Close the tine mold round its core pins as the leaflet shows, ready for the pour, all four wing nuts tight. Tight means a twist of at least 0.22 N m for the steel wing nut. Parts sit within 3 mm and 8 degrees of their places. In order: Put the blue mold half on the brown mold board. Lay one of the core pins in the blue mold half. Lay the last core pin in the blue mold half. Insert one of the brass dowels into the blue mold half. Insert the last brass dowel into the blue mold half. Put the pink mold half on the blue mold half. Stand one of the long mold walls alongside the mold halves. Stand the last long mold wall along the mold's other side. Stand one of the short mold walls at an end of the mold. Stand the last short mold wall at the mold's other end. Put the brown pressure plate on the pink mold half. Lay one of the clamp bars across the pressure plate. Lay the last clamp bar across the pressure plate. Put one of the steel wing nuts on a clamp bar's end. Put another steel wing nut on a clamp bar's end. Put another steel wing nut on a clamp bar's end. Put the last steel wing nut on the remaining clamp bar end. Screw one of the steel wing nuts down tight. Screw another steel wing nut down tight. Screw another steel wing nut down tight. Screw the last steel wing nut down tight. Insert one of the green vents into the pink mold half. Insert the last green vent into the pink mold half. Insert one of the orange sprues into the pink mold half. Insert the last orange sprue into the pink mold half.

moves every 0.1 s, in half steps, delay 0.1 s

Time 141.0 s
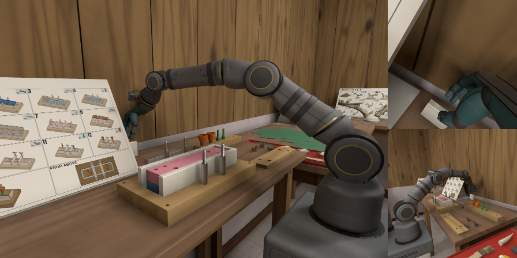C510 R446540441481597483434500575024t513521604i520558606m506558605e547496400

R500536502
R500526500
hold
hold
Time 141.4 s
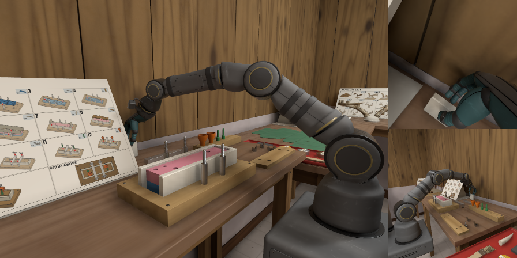C510 R446546441481597483434500575024t513521604i520558606m506558605e547497401

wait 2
Rt500505500i500494500m500495500
hold
Ri500494500m500495500
Rt500504500i500494500m500494500
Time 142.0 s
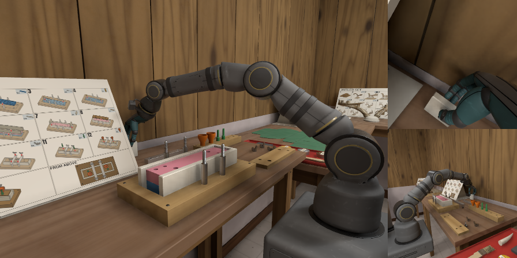C510 R446546441481597483434500575017t513524604i520554606m506554605e547497401

Rt500504500i500494500m500495500
Ri500494500m500494500
Rt500500499i500497499m500499499
Rt500505498i499497498m499498498
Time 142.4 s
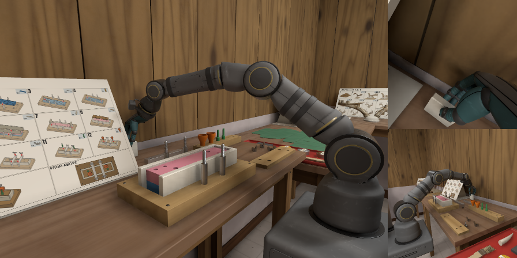C510 R446546441481597483434500575009t513527605i520549606m506549606e547497401

Rt501510497i499496498m499497498
Rt501513496m499495498
Rt501511497
Ri499495498
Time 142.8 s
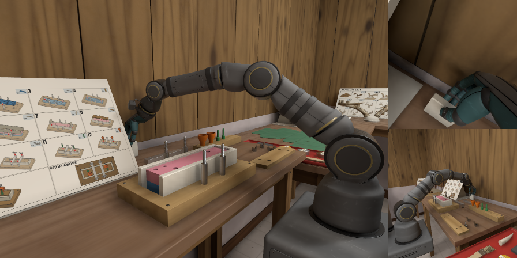C510 R446546441481597483434500575008t513528604i520548605m505549605e547497401

R502488500
R504468498
R518446484502490500500
R538432460506470499500
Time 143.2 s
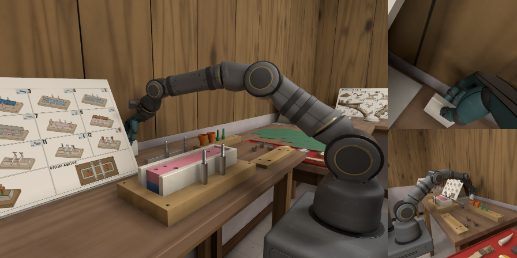C510 R446545441481597483434500575008t513528604i520548605m505548605e547496401

R559432432508450497500
R574440407508436497500
R576450391508430497500
R569454378506428497500
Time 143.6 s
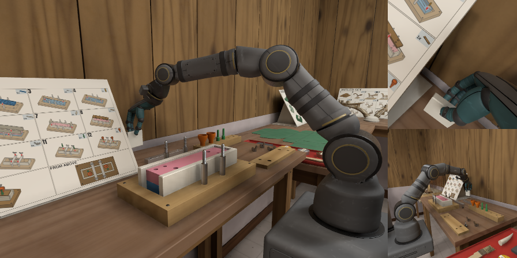C510 R455534431486597483418498558008t513528604i520548605m505548605e558486398

R559456373507428495500
R548456368503428494500
R540454365501428494500
R534454363499426494500
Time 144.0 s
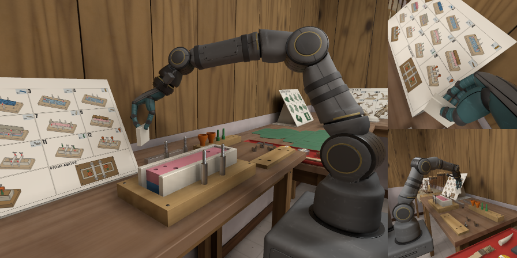C510 R466526409495598483402498519008t513528604i520548605m505548605e569478393

R534458363496426496500
R534462363494426495500
R538470363492428495500
R540480365492430495500
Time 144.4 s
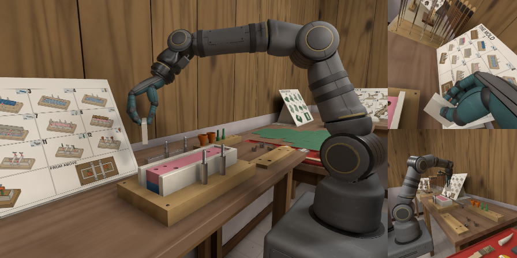C510 R472519385505598483403501475008t513528604i520548605m505548605e571477391

R538500381492436495500
R531524411492444497500
R520544444490454497500e475516528
R509556473492462497500e470522535
